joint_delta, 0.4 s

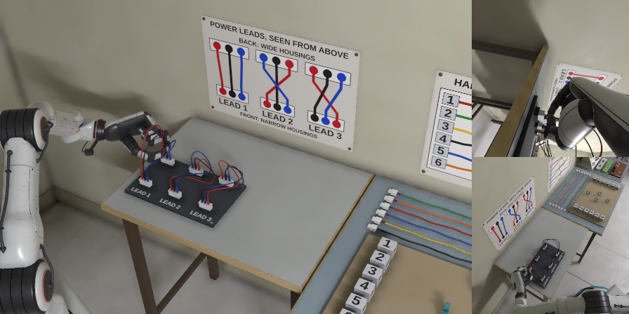R joints -53 47 84 -110 97 34, 626 312 833, 26 -87 -41, 96 21 16, 0, tips 22 57 155, 26 75 156, 10 64 89, -14 61 79, -31 59 72. Torso joints 380. Base. Camera -66 -1007 2030, 45 62 -64, 78 -62 -6

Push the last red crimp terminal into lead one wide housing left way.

R499505502500500506500t508522485i505481487m500500500r500500499l501500500 B500500500
